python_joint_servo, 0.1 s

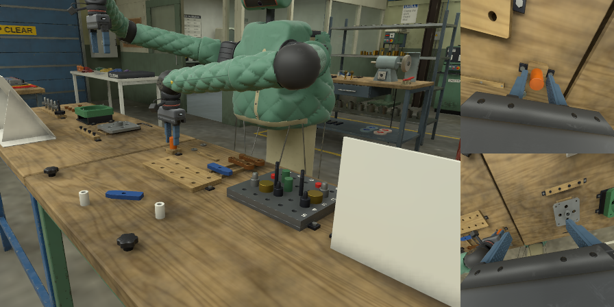R joints 107 48 -85 104 -75 104 -122, 737 -231 362, 0 0 -100, 0 -100 0, 110. L joints 92 38 -100 123 85 -81 88, 613 56 47, 1 0 -100, 6 -100 0, 38. Torso joints 663. Base. Camera 1212 1095 382, -61 -73 -31, -77 64 1
right.servo_j([1.862, 0.843, -1.481, 1.820, -1.308, 1.813, -2.123])
right.gripper.move(0.110)
left.servo_j([1.599, 0.661, -1.752, 2.139, 1.485, -1.419, 1.541])
left.gripper.move(0.038)
torso.move(0.663)
base.move(0.000, 0.000, 0.000)

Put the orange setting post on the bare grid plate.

left.servo_j([1.599, 0.660, -1.752, 2.140, 1.485, -1.419, 1.542])
left.gripper.move(0.000)
